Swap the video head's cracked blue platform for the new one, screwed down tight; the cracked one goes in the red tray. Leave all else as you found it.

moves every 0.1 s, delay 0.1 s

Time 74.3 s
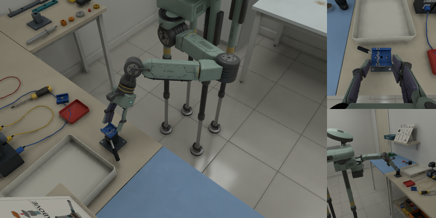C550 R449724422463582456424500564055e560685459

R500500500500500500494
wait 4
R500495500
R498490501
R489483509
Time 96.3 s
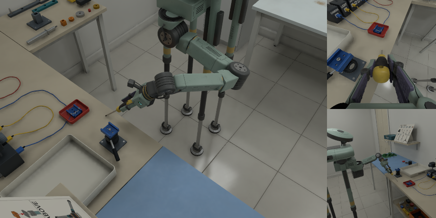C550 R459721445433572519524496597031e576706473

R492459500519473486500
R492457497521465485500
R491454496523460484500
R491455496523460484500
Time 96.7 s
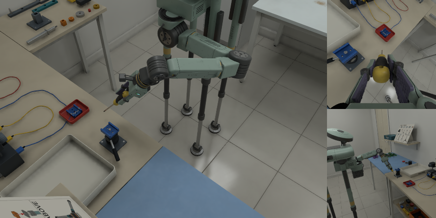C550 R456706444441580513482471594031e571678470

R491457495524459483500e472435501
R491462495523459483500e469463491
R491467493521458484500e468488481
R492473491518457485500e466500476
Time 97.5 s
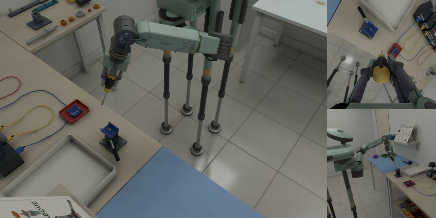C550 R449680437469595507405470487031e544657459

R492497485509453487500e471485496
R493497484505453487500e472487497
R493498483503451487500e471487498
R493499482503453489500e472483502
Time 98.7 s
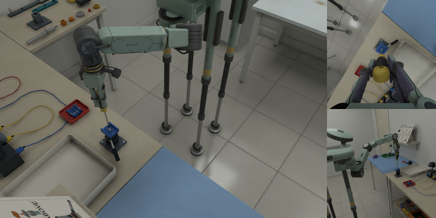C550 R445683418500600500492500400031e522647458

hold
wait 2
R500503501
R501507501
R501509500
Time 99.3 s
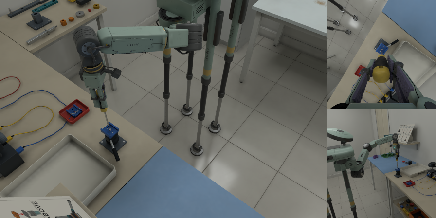C550 R445684418500600500492500400031e522647458

R500507500
R500506500
R500506501
hold
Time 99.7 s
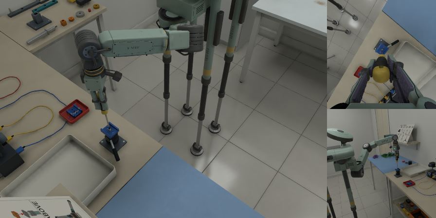C550 R445686418500600499492499400031e523648457

R500504500
hold
hold
R500504499501524500500
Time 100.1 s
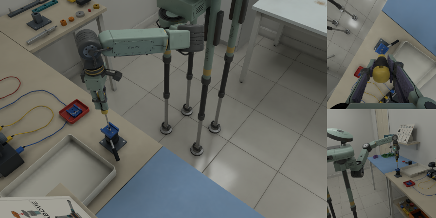C550 R445686418500600499492499400031e523648457

R501505499501548500500
R501504499501558500500
R500505499501559500500
R500505498501559499500
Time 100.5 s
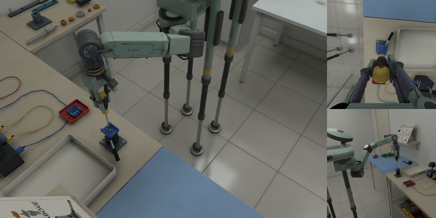C550 R445686418500600499426499433031e523653454

R500505498501559500500
R500505499501559500500
R500505499501560500500
R499505499501560500500
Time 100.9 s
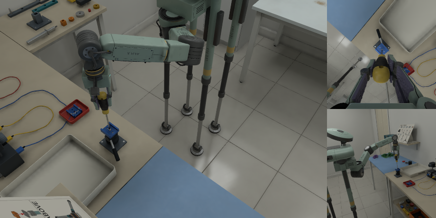C550 R445687417500600499402500522031e522659451

R499504499501560500500e498506497
R498504499501560500500e498503498
R498504499501559500500e498506497
R498504500501559500500e500501500
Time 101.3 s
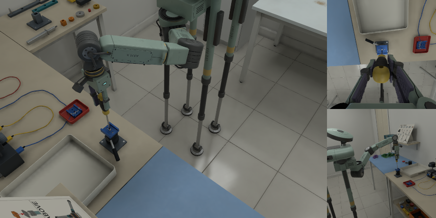C550 R445687417500600499443501582031e521660450

R499504500501560500500e501502500
R499504500501560500500
R498504500502560500500e499502499
R498504501502559499500e499500500
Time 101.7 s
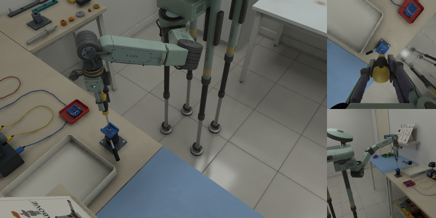C550 R444687417500600499526501597031e521660451

R499504501501560500500e500505498
R500504501501560500500e502501500
R500504501502559500500e500502499
R500504501501559499500e499505498
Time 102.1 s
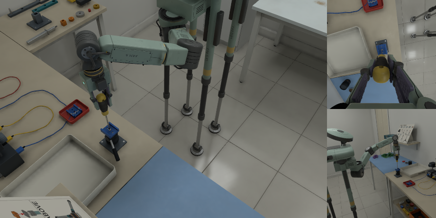C550 R444687417499600499590501545031e521660451

R499504501501557499500e500498501
R500504501501537499500
hold
R500504500501503500500
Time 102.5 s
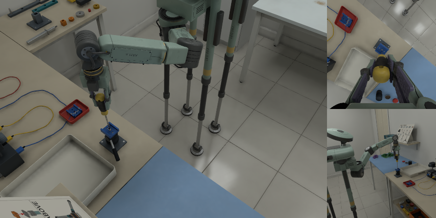C550 R444687417500600499600500492031e521659451

hold
hold
R500498500
R500494499501496500500
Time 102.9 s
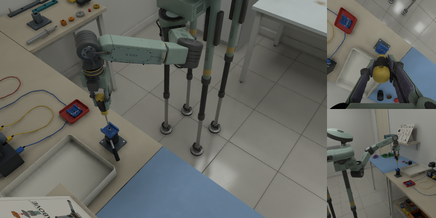C550 R444686417500600500600500492031e521659451

R499494499501476500500
R500496499500454500500
R500499499500443500500
R501500499500441500500
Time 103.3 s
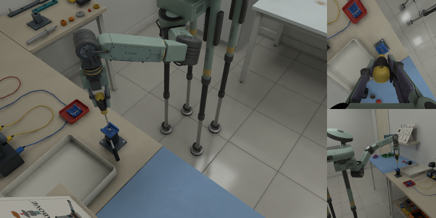C550 R444685417500600500584500555031e521656453

R501500499500442500500
R501500499500442500500
R501500499500442500500
R501500499500441500500e501495503
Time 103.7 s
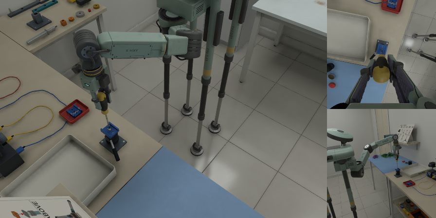C550 R444685416500600500525500597031e521651455

R501499500500441500500
R501500500500442500500e501502499
R502500500500441500500
R501501501500442500500e501503498
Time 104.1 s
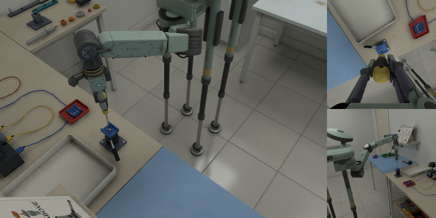C550 R445685416500600500443500582031e522650456

R502500501500441499500
R501500501500441500500e501502499
R501499501500441500500e501500500
R500500502500441500500e501504498
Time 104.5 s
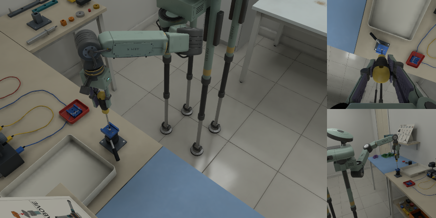C550 R445685417500600500401500511031e523651456

R500500501500441500500
R499501501500441500500e500500500
R500499501500441500500e500501500
R499500501500442500500e499503498
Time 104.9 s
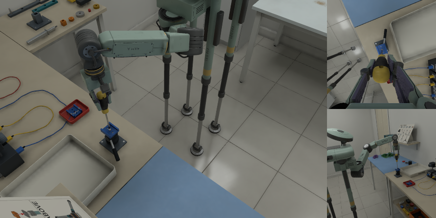C550 R445685417500600500426500432031e523651456

R499500501500441500500e499500500
R499501501500444500500
R499504501500464500500
R500507501500490500500
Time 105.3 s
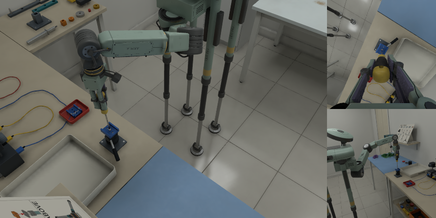C550 R445686418500600500490500400031e523649457

R501506500500522500500
R501503499501546500500
R501503499501557500500
R501504499501559500500
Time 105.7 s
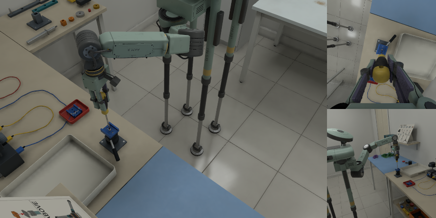C550 R445687418500600499442500419031e523653455

R501504499501559500500
R500504498501561500500
R500504498501560500500
R500504499501560500500
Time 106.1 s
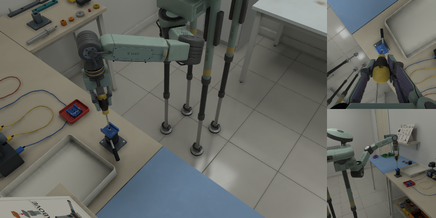C550 R445687417500600499400500490031e522658452

R500504499501560500500
R499504499501561500500e497508496
R499504499501560500500e500499500
R499504499501560500500
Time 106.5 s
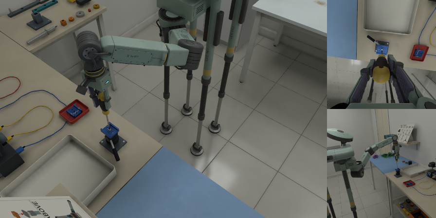C550 R445687417500600499427500568031e522660451

R499504500501561500500e498503498
R498504500501560499500e498500500
R498504500501560499500
R499504500501560500500e499502499
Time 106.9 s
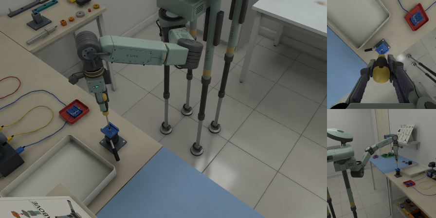C550 R444687417500600499516501599031e521660451

R499504500501560500500e500500500
R499504501501559500500
R499504501501560499500e499504498
R499504501501560499500e500500500
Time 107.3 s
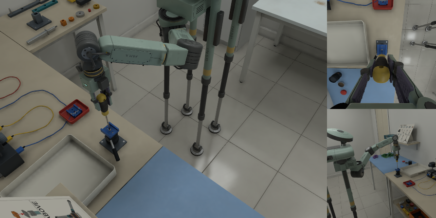C550 R444687417500600499578501562031e521661450

R500504501501561500500e501502499
R500504501501557500500e500504498
R500503500501537500500e500502499
R500503500501515500500
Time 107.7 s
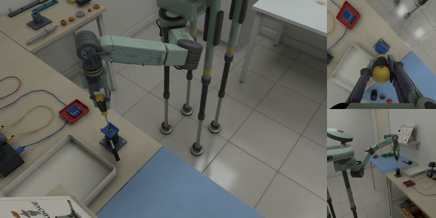C550 R444687417500600499600500495031e521661450

hold
hold
R500498500
R499494499501497500500
R499494499501477500500
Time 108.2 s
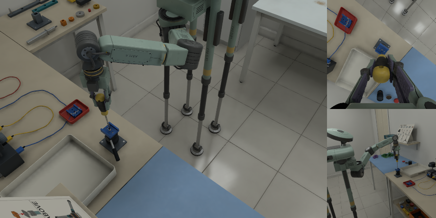C550 R444687417500600500600500493031e520660451

R500497499500455500500
R501499499500444500500
R501500499500442500500
R501500499500440500500
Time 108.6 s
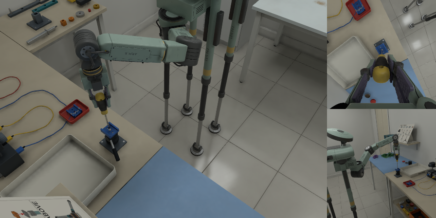C550 R444685417500600500585500553031e521656453

R501500499500441500500
R502500499500441500500
R501500500500441500500e502491505
R501500500500441500500e501495503
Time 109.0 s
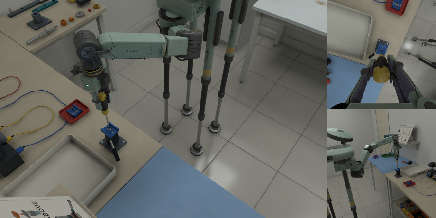C550 R444686416500600500515500599031e522651455

R501500500500440500500e501497502
R502500500500440500500e501500500
R502500501500441500500e502501500
R501500501500441500500e501502499
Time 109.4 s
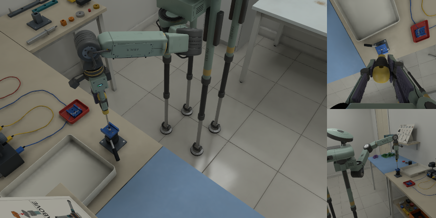C550 R445686417500600500427500569031e522651456

R501500501500441500500
R500500501500441500500e500501499
R500500502500442500500
R500500502500442500500e500503498
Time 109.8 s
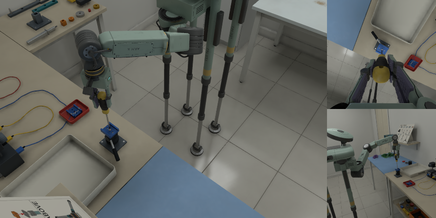C550 R445686417500600500400500501031e523650456

R500499501500440500500
R499500501501441500500e499502499
R499500501500440500500e499500500
R499500501500441500500
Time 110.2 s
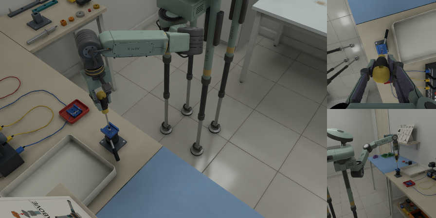C550 R445686418500600500434500425031e523651456

R499500501500444500500
R499503501500464500500
R500507500500491500500
R501506499500522500500
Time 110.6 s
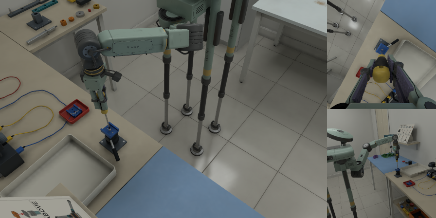C550 R445687418500600499490499401031e523647458

R501503500501545500500
R501503499501557500500
R501504499501560500500
R501504499501560500500
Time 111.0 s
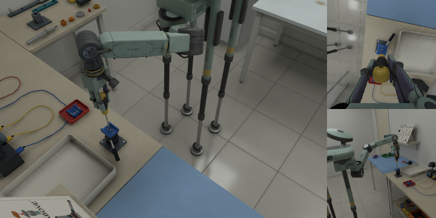C550 R445687417500600499427500432031e523653455

R501504499501561500500
R500504499501559500500
R500503499501559500500
R500504499501560500500
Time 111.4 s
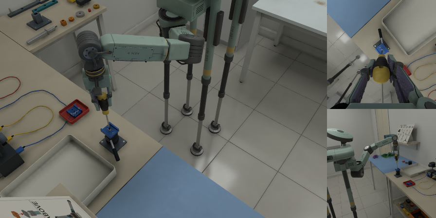C550 R445687417500600499400500501031e522658452

R500504498501559500500
R499504499501561500500e497509495
R498504499501561499500e498499500
R498504499501560499500e498500500
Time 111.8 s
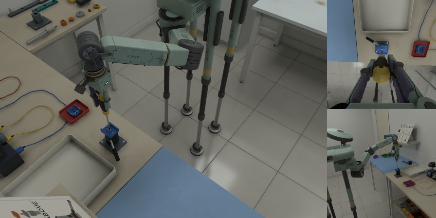C550 R445687417500600499435500576031e521660451

R499504499501560500500e498504498
R499504500501560500500e500501500
R499504500501559500500e500503499
R499504500501559500500e498506497
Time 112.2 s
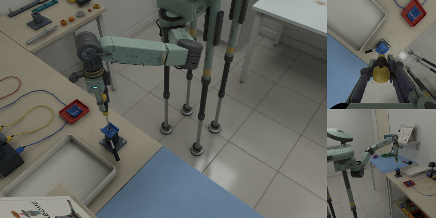C550 R444687417500600499515501599031e521660451

R499504500501561500500e499501499
R499504501501560500500e500501499
R499504501501559500500e499503498
R499504501501559500500e500500500
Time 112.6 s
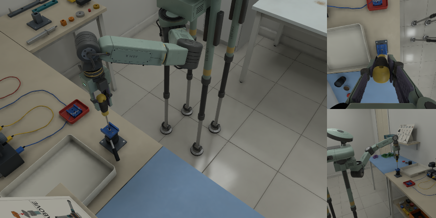C550 R444687417500600499585501553031e521661450

R500504501501557500500e500502499
R500504501501536500500
R500503500501515500500
hold
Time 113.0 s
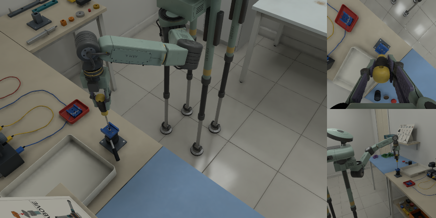C550 R444687417500600499600500493031e521661450

hold
R500498500
R499494500501497500500
R500494500500477500500
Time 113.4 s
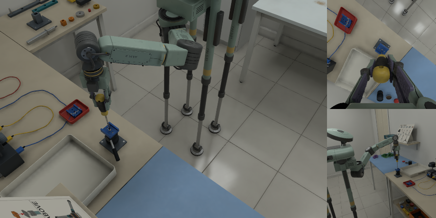C550 R444686417500600500600500494031e520660450

R500497499500455500500
R501499499500443500500
R501500498500441500500
R501500499500441500500
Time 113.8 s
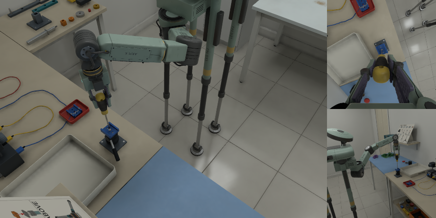C550 R444686417500600500579500562031e521656452

R501500499500440500500
R501500499500440500500
R501499500500442500500
R502500500500441500500e502495503
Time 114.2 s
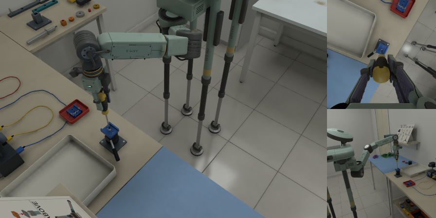C550 R444686416500600500493500600031e521651455

R502500500500441500500
R501500500500441500500e502502499
R501499501500441500500
R501500502500441500500e501504498
